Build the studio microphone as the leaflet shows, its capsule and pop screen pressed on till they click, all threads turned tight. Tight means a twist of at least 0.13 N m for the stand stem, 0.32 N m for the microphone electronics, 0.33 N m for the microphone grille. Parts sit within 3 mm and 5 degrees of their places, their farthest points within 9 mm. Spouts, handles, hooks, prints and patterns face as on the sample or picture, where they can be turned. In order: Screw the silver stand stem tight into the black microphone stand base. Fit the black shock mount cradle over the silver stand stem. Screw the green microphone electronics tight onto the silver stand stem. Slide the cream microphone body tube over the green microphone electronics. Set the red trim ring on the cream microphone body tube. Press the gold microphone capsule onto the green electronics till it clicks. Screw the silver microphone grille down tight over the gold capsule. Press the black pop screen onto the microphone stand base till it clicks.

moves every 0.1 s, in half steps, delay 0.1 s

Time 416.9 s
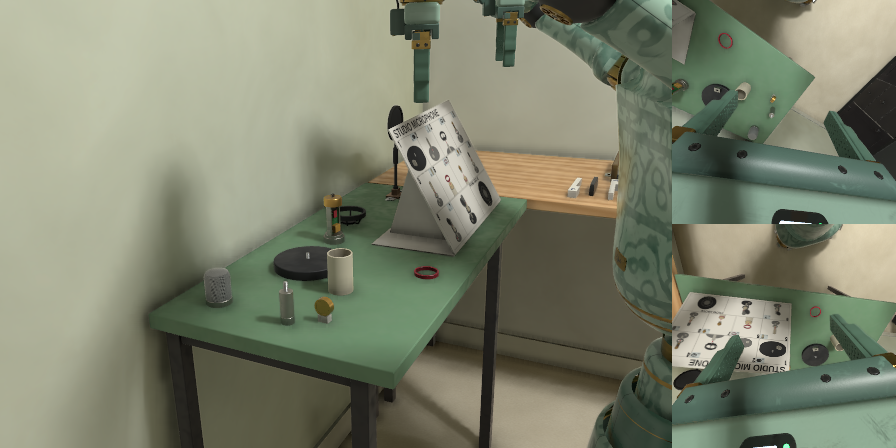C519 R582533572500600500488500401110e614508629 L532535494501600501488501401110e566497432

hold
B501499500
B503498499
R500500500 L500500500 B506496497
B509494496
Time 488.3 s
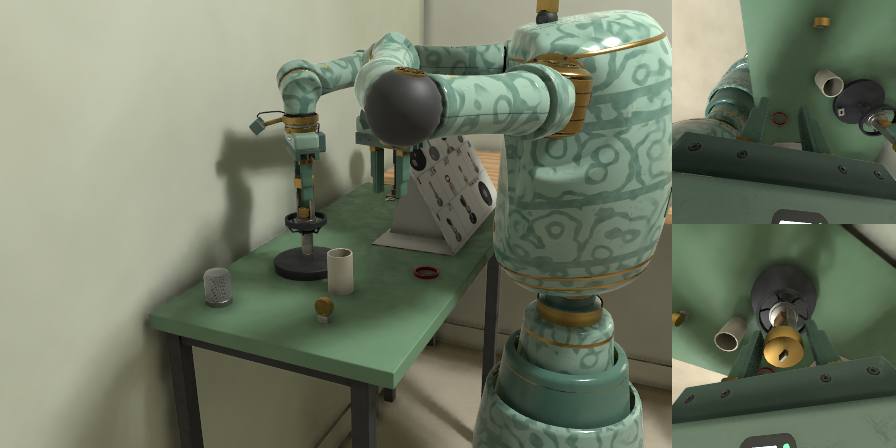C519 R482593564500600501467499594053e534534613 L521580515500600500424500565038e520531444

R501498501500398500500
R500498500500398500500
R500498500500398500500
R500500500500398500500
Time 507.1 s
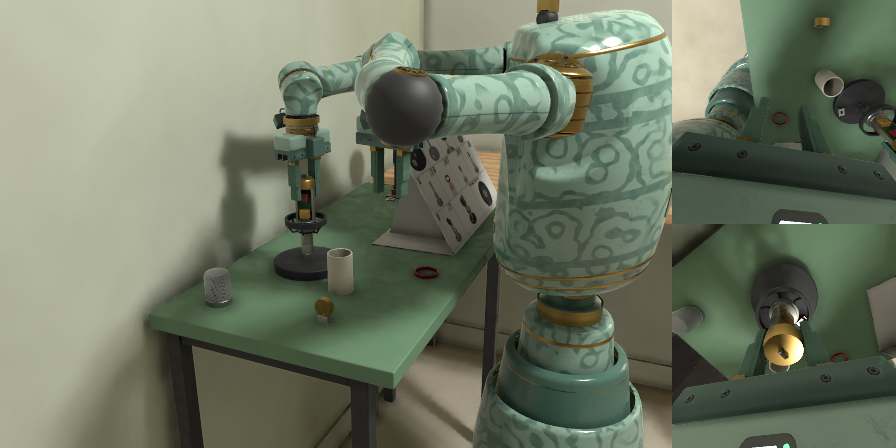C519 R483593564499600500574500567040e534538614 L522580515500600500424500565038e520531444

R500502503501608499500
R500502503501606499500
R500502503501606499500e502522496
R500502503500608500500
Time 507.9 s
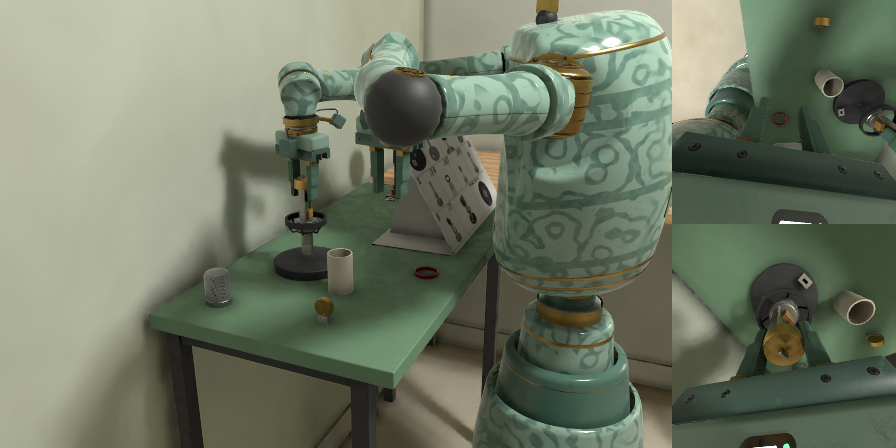C519 R482593564500600501564501423040e534545613 L521580515500600500424500565038e520531444

hold
hold
R501502501500500500513
hold
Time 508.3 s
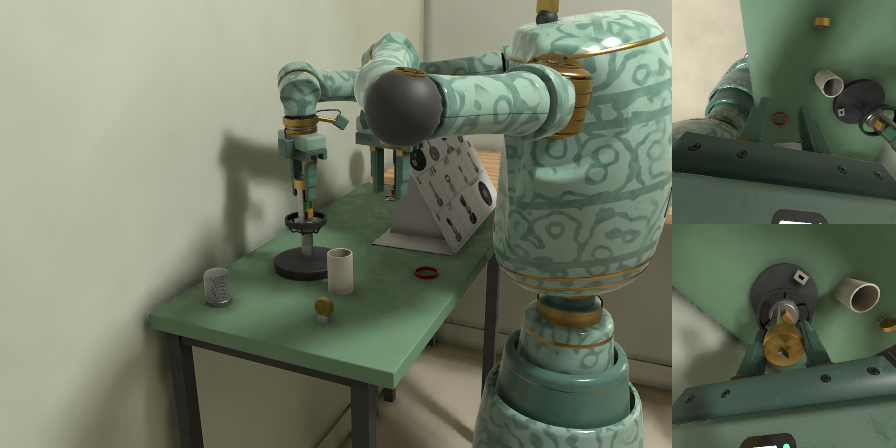C519 R482593564500600501556501417040e534545612 L521580515500600500424500565038e520531444

R503500500
hold
R501498501499476499500
R500498500499434499500
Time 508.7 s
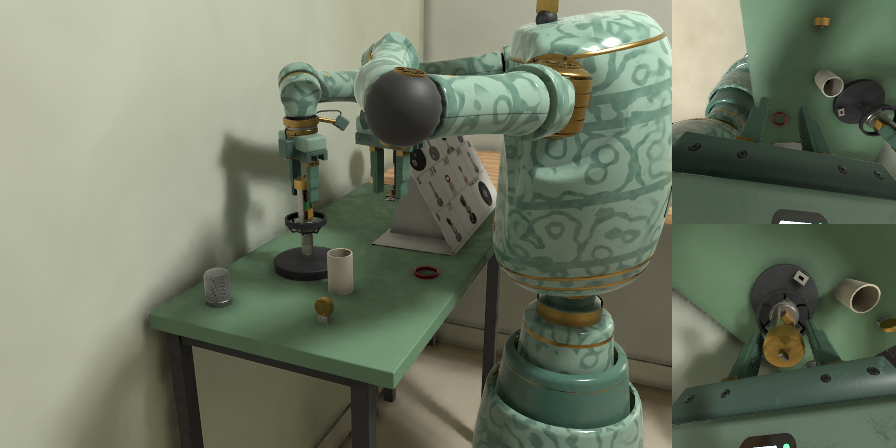C519 R482594564500600501556501417053e534545613 L521580515500600500424500565038e520531444

R500498500500404500500
R500498500499396501500
R501500501500396500500
R501500501500396500500
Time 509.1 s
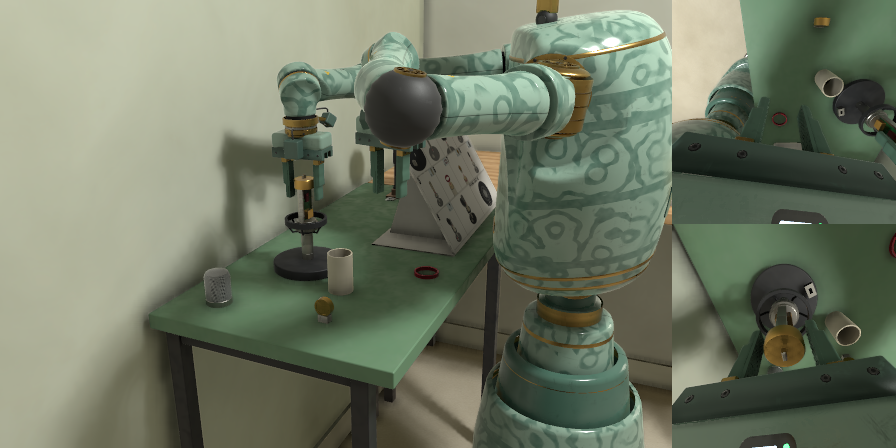C519 R482593564500600501594500466053e534542613 L521580515500600500424500565038e520531444

R501498499500396500500
R501498499500396500500
R501498499500396500500
R500498500500396500500
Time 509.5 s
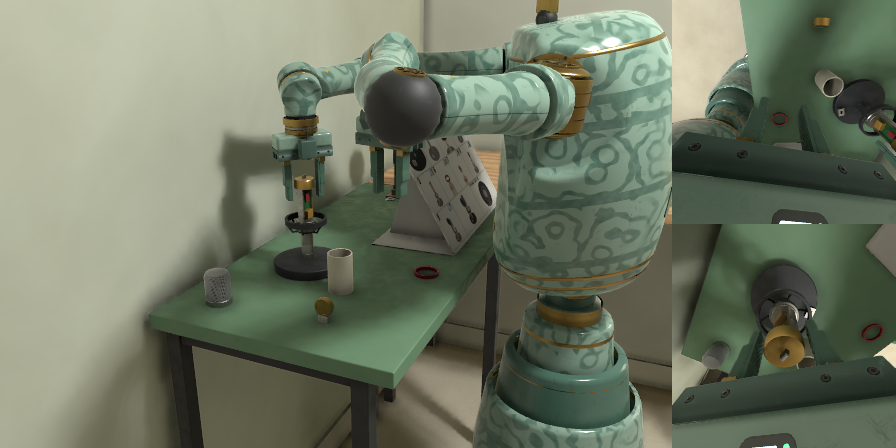C519 R482594564500600501590500544053e534539614 L521580515500600500424500565038e520531444

R500500500500396500500e501494501
R500498500500396500500
R500498500500396500500
R500498500500396500500
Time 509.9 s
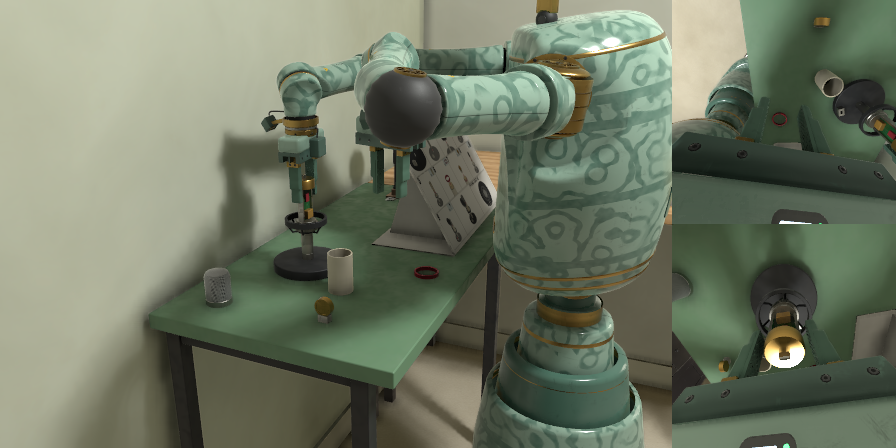C519 R482594564500600501531499595053e534536613 L521580515500600500424500565038e520531444

R501500501500396500500
R501498501500396500500
R500498500500396500500
R501500499500394500500
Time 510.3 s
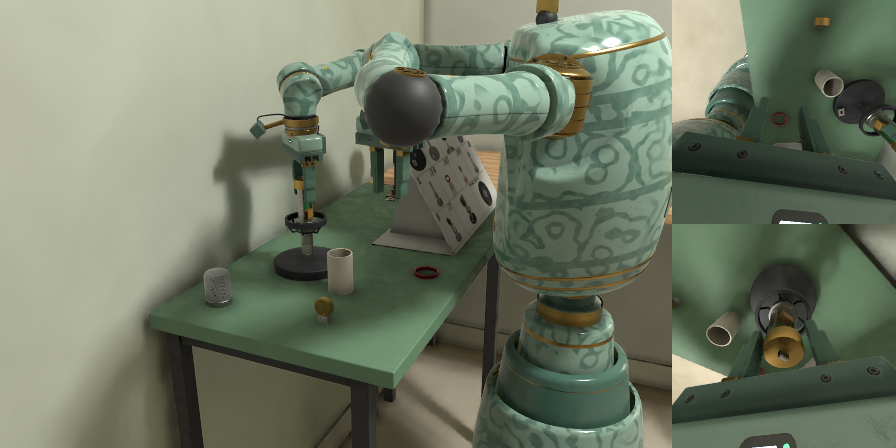C519 R482593565499600501454499589053e534534613 L521580515500600500424500565038e520531444

R501498499500396500500
R501498501500396500500
R501500501501396499500
R500500500501396499500
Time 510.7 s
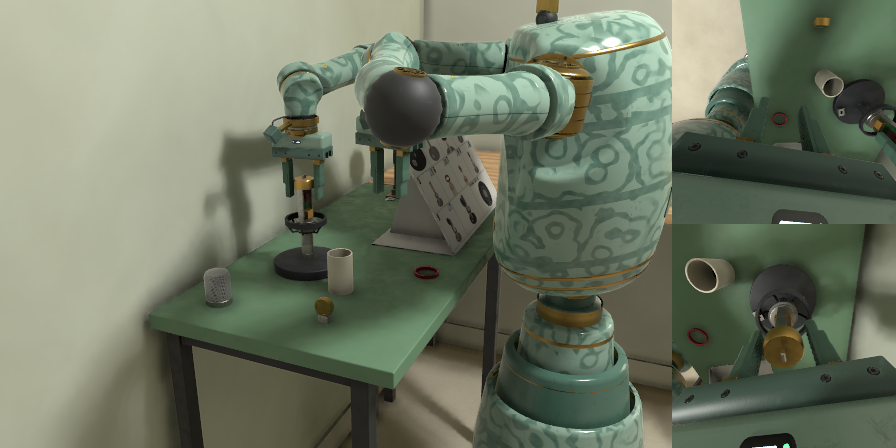C519 R482593564499600501404499529053e534531613 L521580515500600500424500565038e520531444

R500498500500396500500
R501498501500396500500
R501498501500420500500
R500498500500462500500
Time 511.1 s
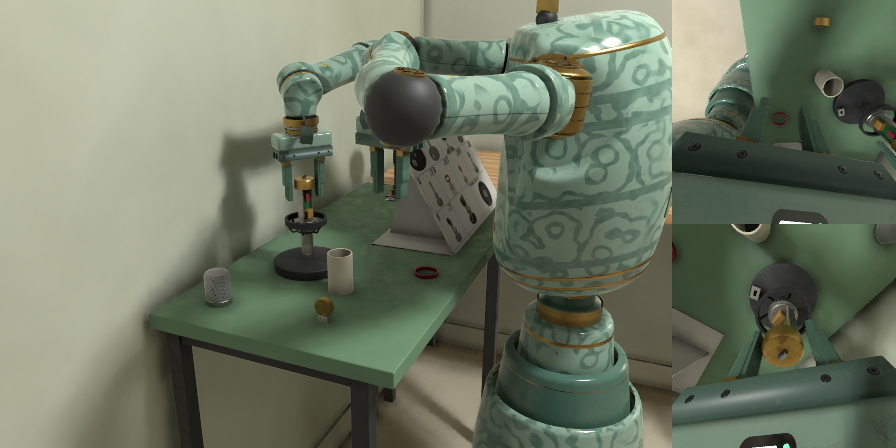C519 R482594565499600501413500451053e535529613 L521580515500600500424500565038e520531444

hold
R501500499
R501500499500500500477
hold
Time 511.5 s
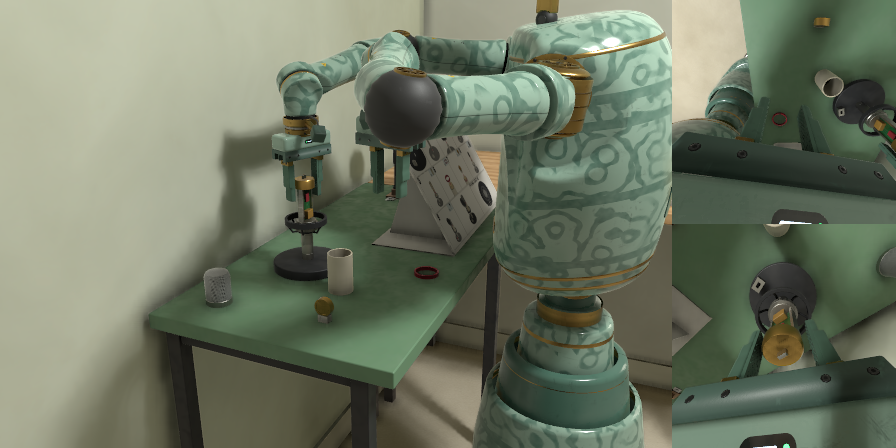C519 R482594564499600501422500437053e535529612 L521580515500600500424500565038e520531444

hold
hold
R500498500500526500500e499510501
R500500500500568500500
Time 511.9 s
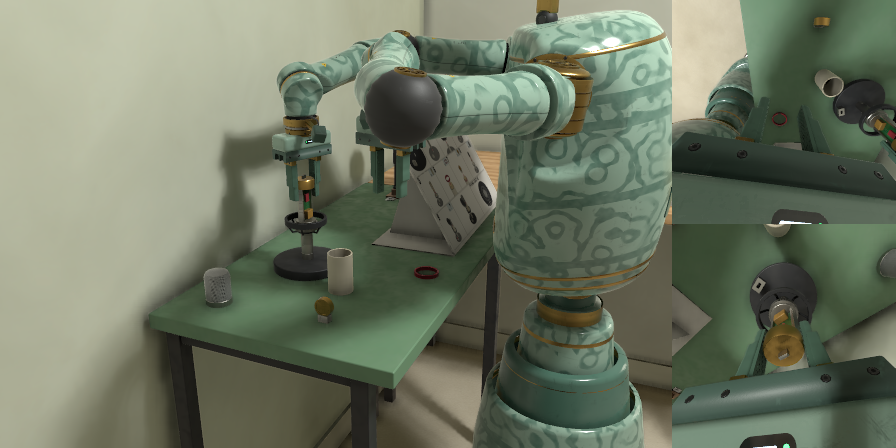C519 R482594564499600501422500437040e535529612 L521580516500600500424500565038e520531444

R500500500500598500500
R500500500500608500500
R500502500500608500500
R500502500499608501500
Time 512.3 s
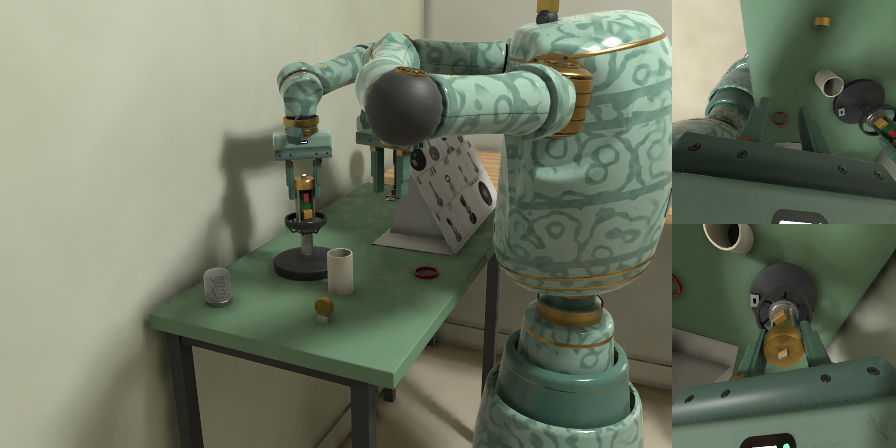C519 R482594565500600501400500497040e534531613 L522580515500600500424500565038e520531444

R499502499499608501500
R499504499499608501500
R499504499499608501500
R497504500499608501500
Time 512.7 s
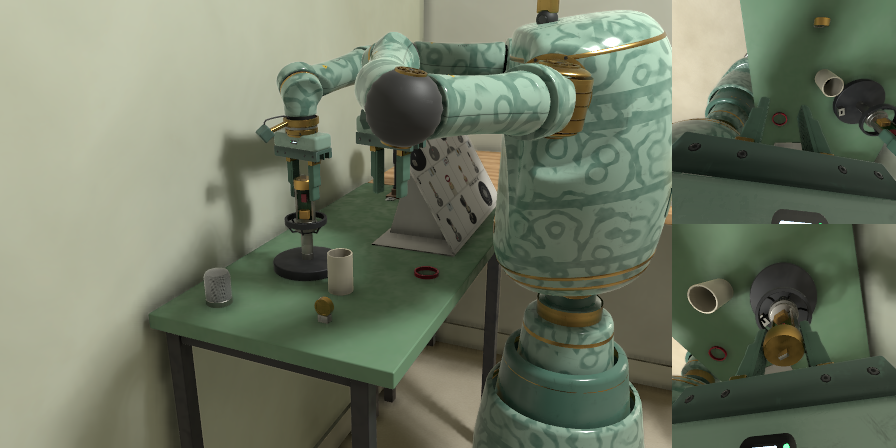C519 R483594564500600501429499570040e534533613 L522580515500600500424500565038e520531444

R497504500499608501500e500520506
R497506500500608503500
R497506500500608503500
R499506501500608500500
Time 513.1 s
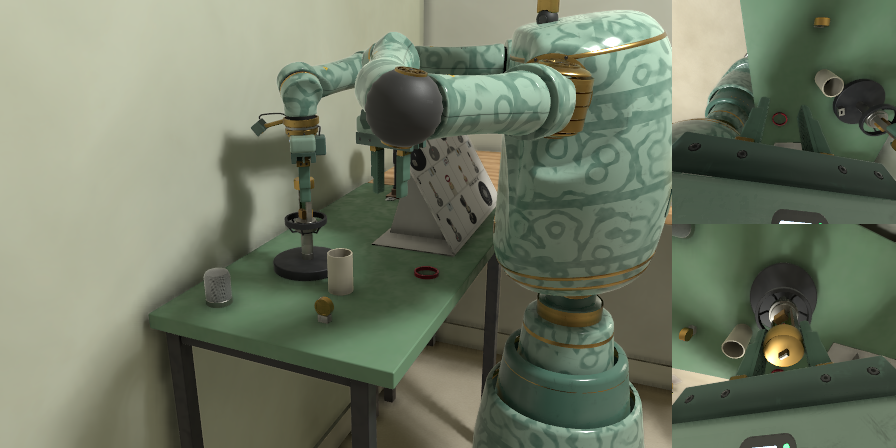C519 R483594564500600501502499600040e534536613 L522580515500600500424500565038e520531444

R499506501500584500500
R499506501500542500500
R499506501500516500500
hold
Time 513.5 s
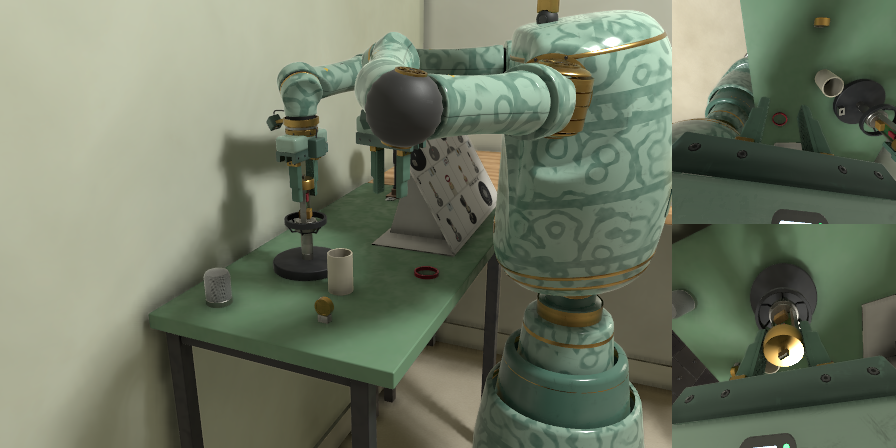C519 R483594564500600501555499584040e534537613 L522580515500600500424500565038e520531444

hold
R500502500
R500500500500506500513
hold
R500498500
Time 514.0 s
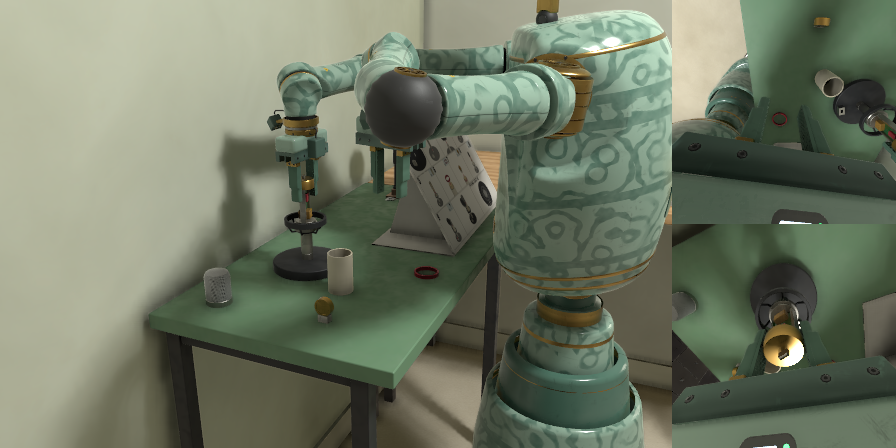C519 R482594564500600501556499583053e534537613 L521580515500600500424500565038e520531444

hold
hold
hold
R503464500 L481510515500500500540
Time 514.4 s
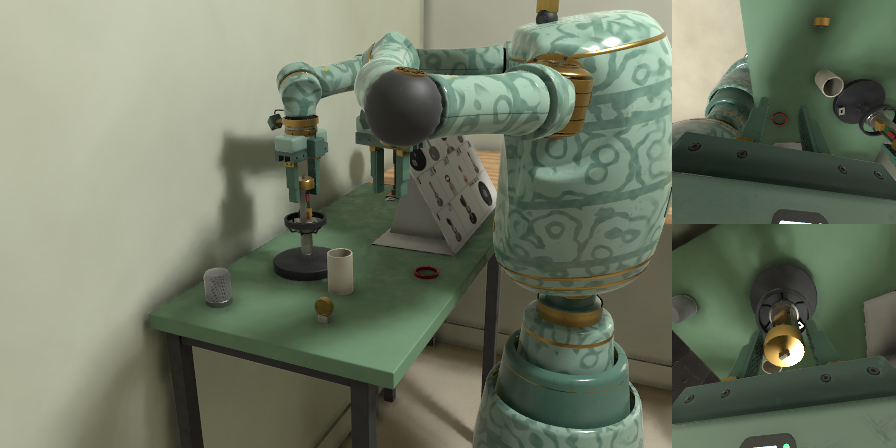C519 R482594564500600501557499582053e534537613 L521580515500600500424500565038e520531444

R503430503 L461526531500500500540
R507416516 L456544538501500499527
R515420530 L456560538e475550535
R528446556 L458568537
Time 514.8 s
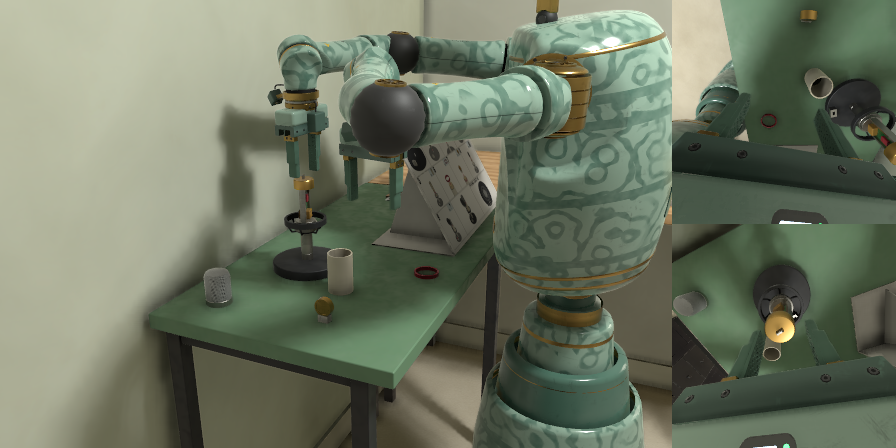C519 R483579566499600501557500582053e535529615 L513587522501600500424500565082e516535449

R541480582e518494598 L458570537
R545498595 L456568538
R547504596 L458562537
R547506593 L464550529
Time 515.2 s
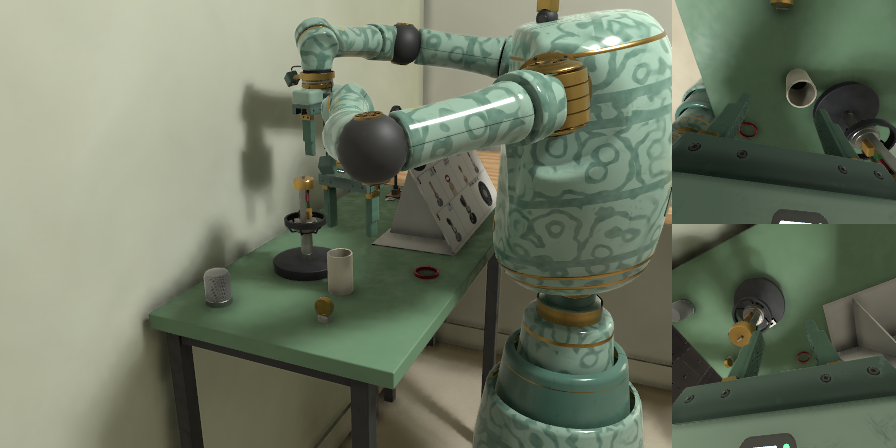C519 R492574584499600500557500582053e539526634 L504603530501600500424501565082e512546457

R547508593 L470536523
R547510593499500499500 L484520515
R544512590
R537516575
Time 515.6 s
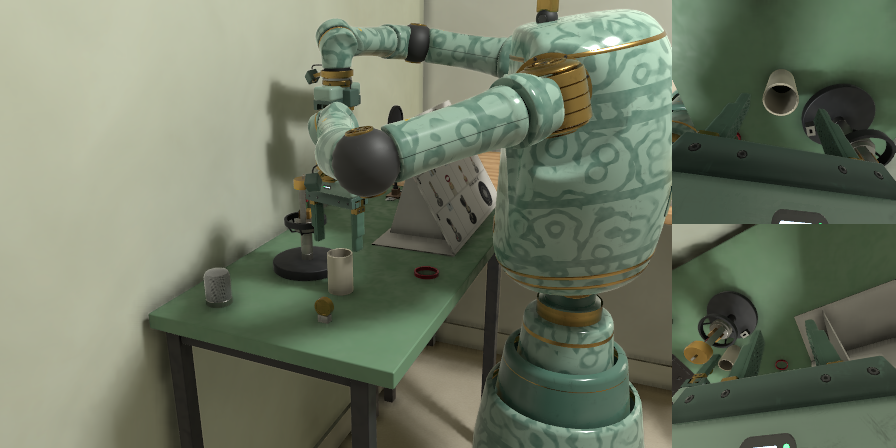C519 R502576604499600500558501582053e549527655 L499609534501600500424500565082e510552463

R530520555
R515514530
hold
hold
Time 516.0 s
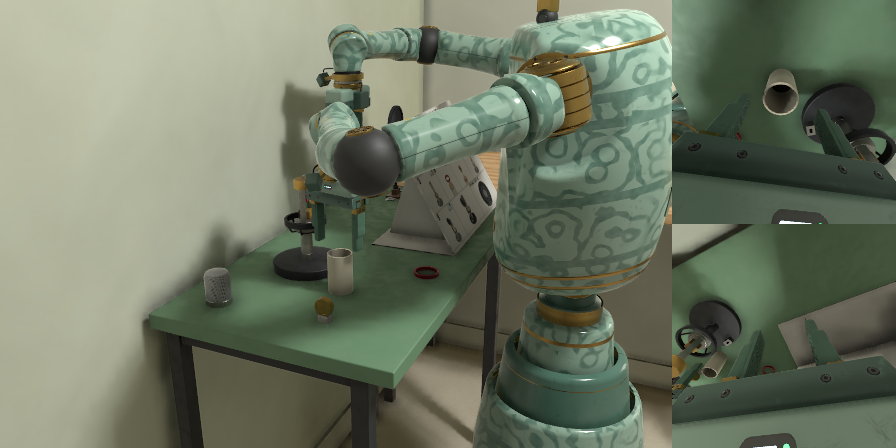C519 R507579614499600500557501582053e557529665 L499609534500600500424500565082e510552462

R501500499
L501500499
L503510494
L505524490
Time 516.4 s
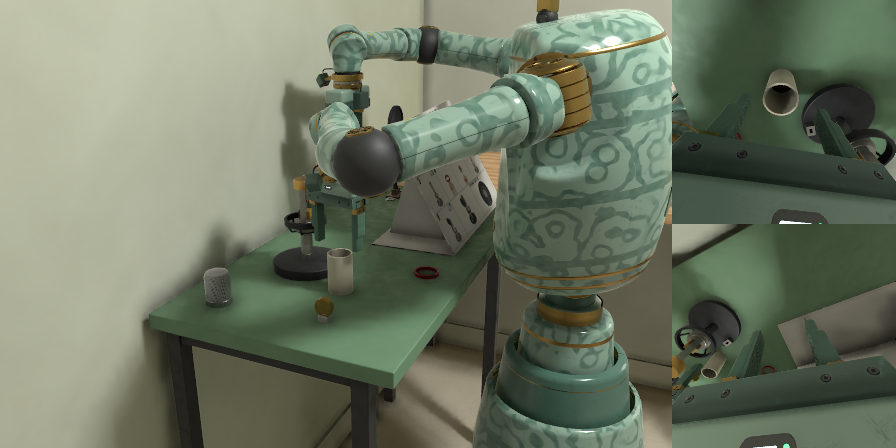C519 R507579614499600500558500582053e557529665 L499610533500600500424500565082e510552462

L504532493
L503536497
L500532500
L500526500
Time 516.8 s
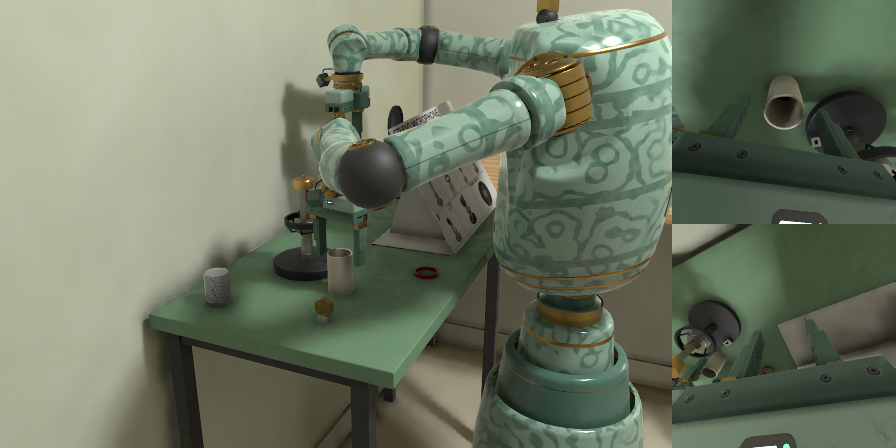C519 R507579614500600500557500582053e557529665 L499617532501600500424500565082e511556461

L500516500
L503508500
L501504501
hold
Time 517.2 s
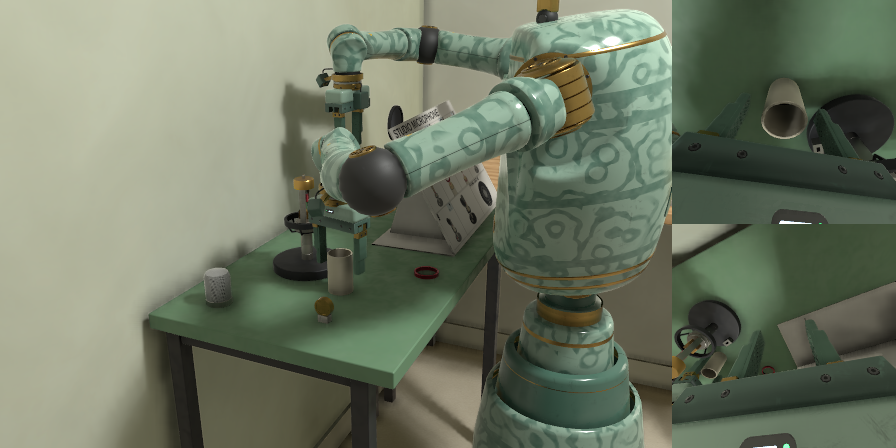C519 R507579614500600500557500582053e557529665 L499620532500600500424500565082e512559462

hold
L501498499500500500462
hold
hold
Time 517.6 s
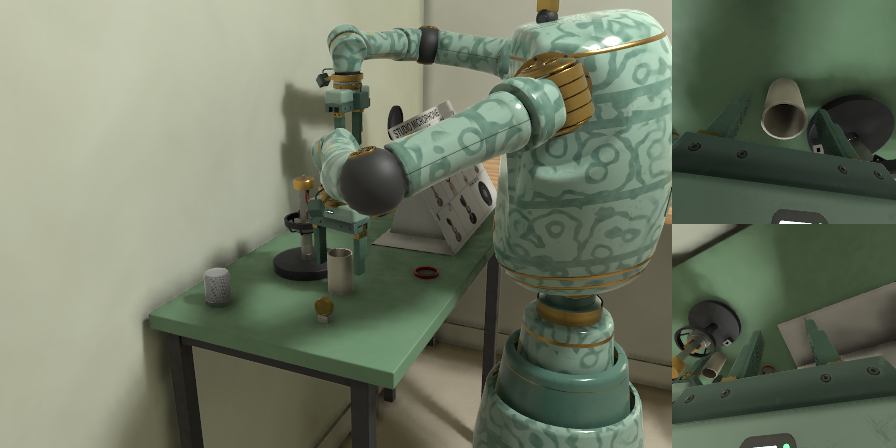C519 R507579614500600500557500582053e557529665 L499621532500600500424500565068e512559462

hold
hold
hold
L500472500
L503444503
